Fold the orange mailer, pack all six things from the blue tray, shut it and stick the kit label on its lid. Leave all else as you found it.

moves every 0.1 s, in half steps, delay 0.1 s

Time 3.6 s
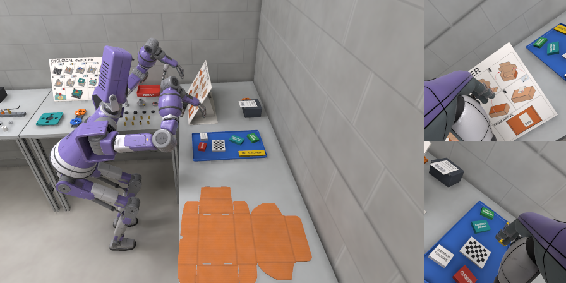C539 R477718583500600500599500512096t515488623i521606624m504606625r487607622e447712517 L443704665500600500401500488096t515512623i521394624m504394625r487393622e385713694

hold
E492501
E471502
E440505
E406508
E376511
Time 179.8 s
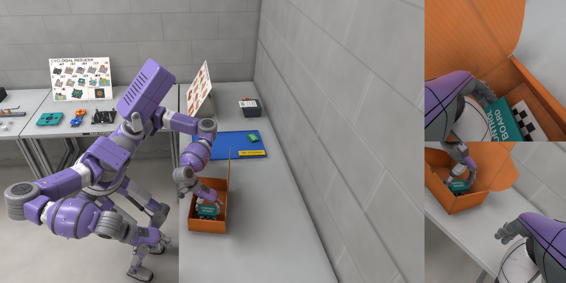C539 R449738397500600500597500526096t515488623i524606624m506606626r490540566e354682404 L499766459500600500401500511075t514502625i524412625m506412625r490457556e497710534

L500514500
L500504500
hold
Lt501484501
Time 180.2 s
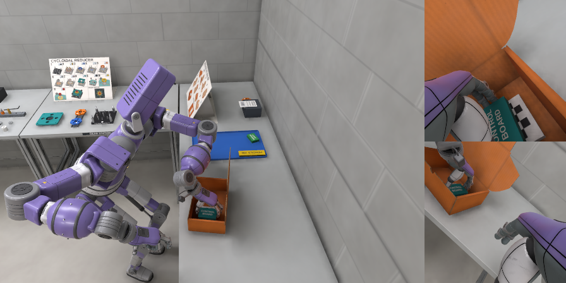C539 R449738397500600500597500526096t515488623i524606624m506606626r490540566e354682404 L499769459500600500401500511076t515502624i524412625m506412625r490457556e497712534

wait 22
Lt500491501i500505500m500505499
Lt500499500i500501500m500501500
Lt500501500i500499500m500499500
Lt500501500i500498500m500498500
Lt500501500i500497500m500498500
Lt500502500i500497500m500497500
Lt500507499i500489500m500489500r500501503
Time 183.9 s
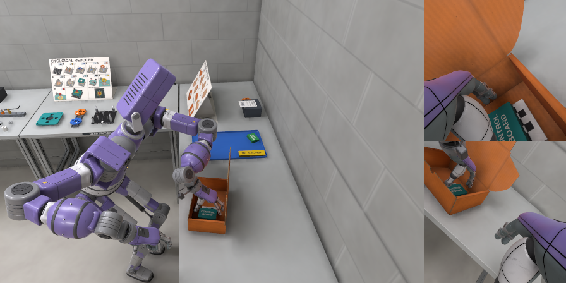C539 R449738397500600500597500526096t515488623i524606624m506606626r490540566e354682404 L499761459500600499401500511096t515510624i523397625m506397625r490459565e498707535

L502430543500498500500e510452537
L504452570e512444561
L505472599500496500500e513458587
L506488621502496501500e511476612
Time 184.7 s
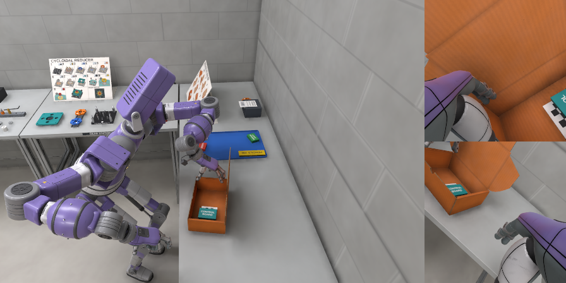C539 R449738397500600500597500526096t515488623i524606624m506606626r490540566e354682404 L501747497501600499400501506096t515510624i523397625m506397625r490459566e499697574

L523500636502494501500e449498649
L531500631502496501500
L538502631502494501500
L537504628
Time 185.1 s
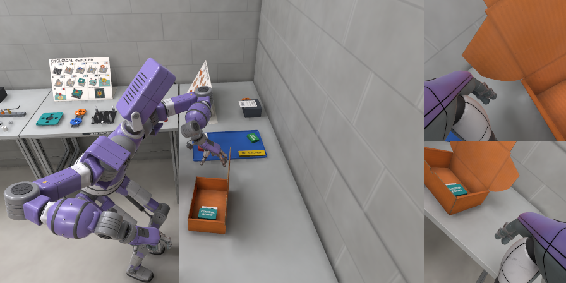C539 R449738397500600500597500526096t515488623i524606624m506606626r490540566e354682404 L506747524500600499400500502096t515509624i523397625m506397625r490459566e486698604

L532508625500496500500
L523510624500494500500
L515510626
L503512630500496500500
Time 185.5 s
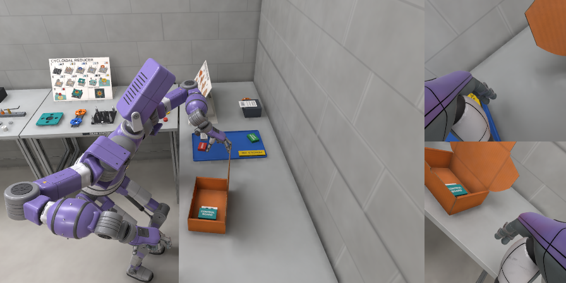C539 R449738397500600500597500526096t515488623i524606624m506606626r490540566e354682404 L512749550500600499400500499096t515509624i523397625m506397625r490459566e463702625

L489514634500496500500
L474514632500494500500e352510548
L463514627e345512532
L449514623500496500500e342510514
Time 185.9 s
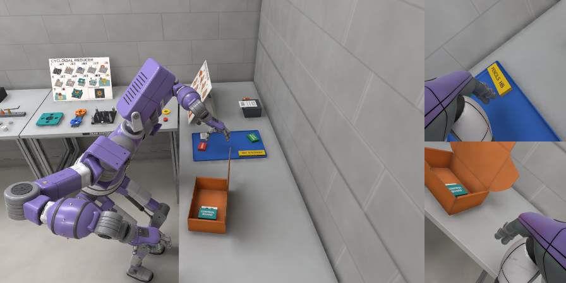C539 R449739397500600500597500526096t515488623i524606624m506606626r490540566e354682404 L509751577500600499400500496096t515509624i523397625m506397625r490459566e432704636

L438514617500494500500e348506496
L433514607502494501500e357504486
L434512589502496501500e376502476
L448508562500496500500
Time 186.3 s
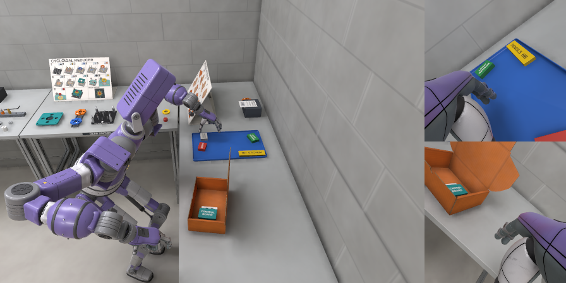C539 R449738397500600500597500526096t515488623i524606624m506606626r490540566e354682404 L496754600500600499400500493096t515509624i523397625m506397625r490459566e402705634

L472504530
hold
hold
hold
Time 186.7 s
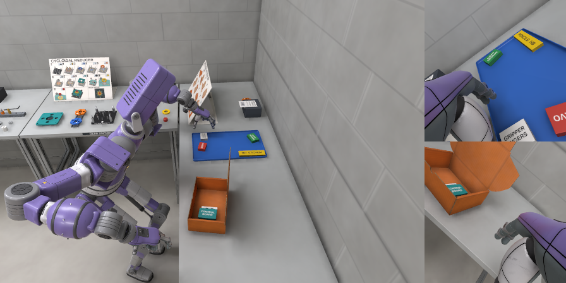C539 R449738397500600500597500526096t515488623i524606624m506606626r490540566e354682404 L491755606500600499400500491096t515509624i523397625m506397625r490459566e397705632

hold
hold
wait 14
L499520502t500494501i500503500m500503500
L499538502t500488501i500509500m500509500
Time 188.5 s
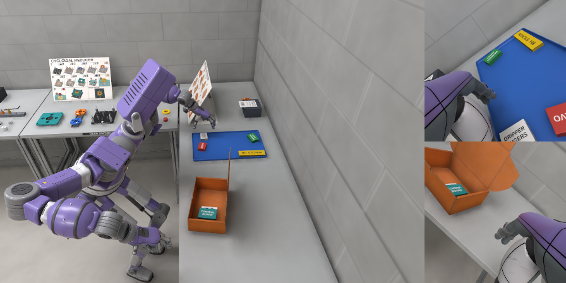C539 R449738397500600500597500526096t515488623i524606624m506606626r490540566e354682404 L491755606500600499400500491096t515509624i523397625m506397625r490459566e397705632

L499548502t500486501i500512500m500512500
L500548500t500489500i500511500m500512500e503508502
L498548499t500499500i500501500m500501500e504516500
L498544499500502500500t500492500i500504500m500504500r500500499
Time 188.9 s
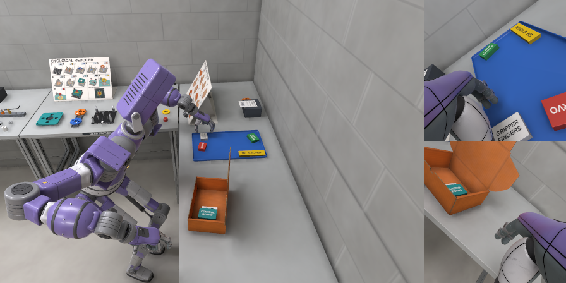C539 R449738397500600500597500526096t515488623i524606624m506606626r490540566e354682404 L491765606500600499400500491070t515495625i523410625m506410625r490459566e397706632

L497536501t500498500m500504500r500501500
L500526500t500493500i500503500m500504500
L500514500t500501500r500500501
Lt500497500i500502500m500502500
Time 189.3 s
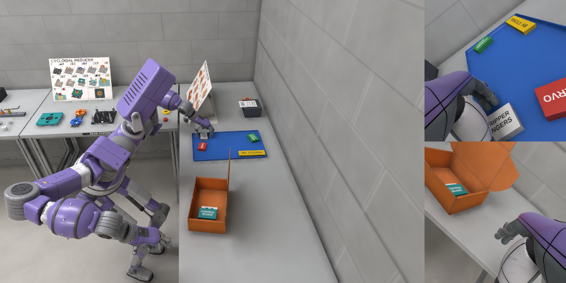C539 R449738397500600500597500526096t515488623i524606624m506606626r490540566e354682404 L491772606500600499400500492063t515491625i523412625m506413625r490460566e398707632

Lt500502500i500501500m500501500
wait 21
Lt500499500i500502500m500503500
Lt500497500i500504500m500505500
hold
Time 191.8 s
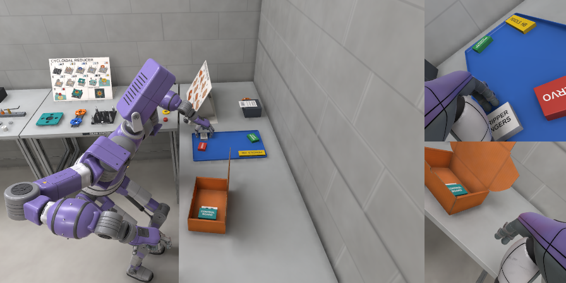C539 R449738397500600500597500526096t515488623i524606624m506606626r490540566e354682404 L491772606500600499400500492063t515492625i523414626m506415625r490460566e398707632

Lt500497500i500504500m500505500
Lt500497500i500505500m500505500
Lt500497500m500505500
Lt500496500i500505500m500505500
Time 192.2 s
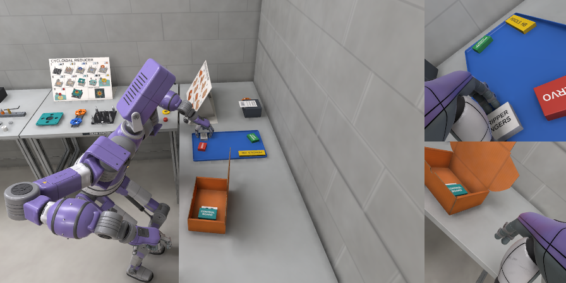C539 R449738397500600500597500526096t515488623i524606624m506606626r490540566e354682404 L491772606500600499400500492053t515488625i523420626m506420625r490460566e398707632

Li500505500m500505500
Lt500496500i500505500m500505500
Lt500496500i500505500m500505500
Lt500495500i500505500m500505500
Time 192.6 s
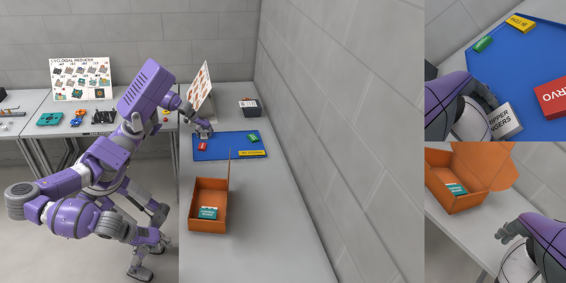C539 R449738397500600500597500526096t515488623i524606624m506606626r490540566e354682404 L491772606500600499400500492044t515484625i523425626m506426625r490460566e398707632

Lt500495500i500505500m500505500
Lt500499500i500506500m501500500
Lt500495499i500502499m500502499
Lt500488498i500504499m500504499r500500497
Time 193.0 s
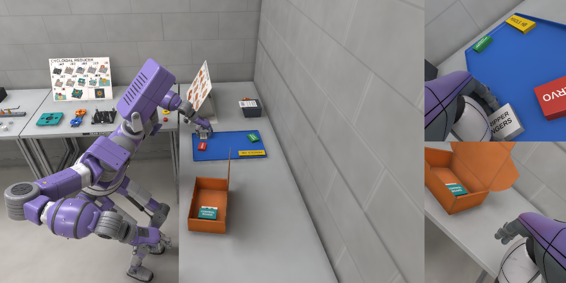C539 R449738397500600500597500526096t515488623i524606624m506606626r490540566e354682404 L491772606500600499400500492040t515484625i523429626m507429626r490460566e398707632

Lt501481496i499507498m499508497
Lt502481496i499508498r500500497
Lt502481496i499510498m499510497r500500497
Lr500500497
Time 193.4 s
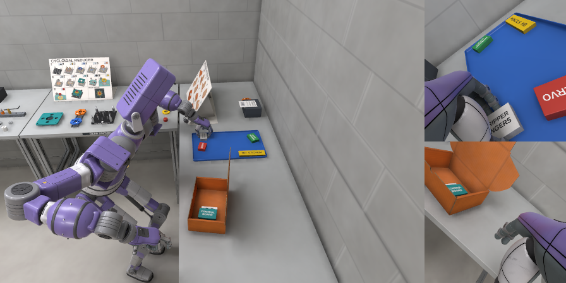C539 R449738397500600500597500526096t515488623i524606624m506606626r490540566e354682404 L491772606500600499400500492037t515481624i523429625m506429625r490460563e398707632

hold
Lr500499497
hold
hold
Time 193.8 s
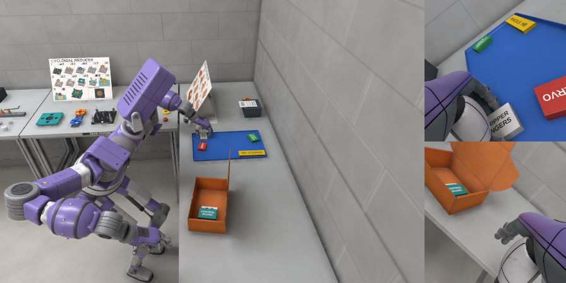C539 R449738397500600500597500526096t515488623i524606624m506606626r490540566e354682404 L491772606500600499400500492037t515481624i523429625m506430625r490459559e398707632

Lr500499497
hold
L500500500
L500496500
L500486500
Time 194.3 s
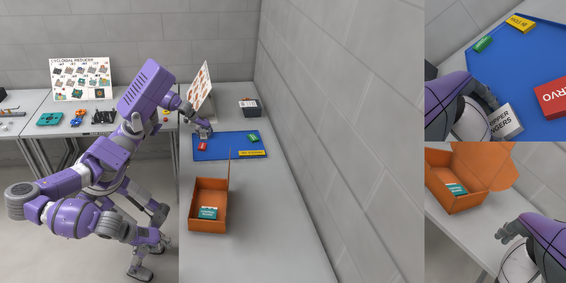C539 R449738397500600500597500526096t515488623i524606624m506606626r490540566e354682404 L491772606500600499400500492037t515481624i523429625m506430625r490458556e398707632

L500472500
L502450501e492494498
L503430499
L516420489
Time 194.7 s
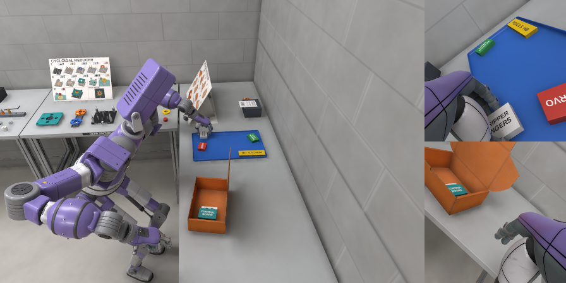C539 R449738397500600500597500526096t515488623i524606624m506606626r490540566e354682404 L491764606500600499400500492037t515481624i523429625m506430625r490458556e397706632

L532426475
L553444455500502500500e578498522
L570462435500504500500e616502521
L578478418e635500516
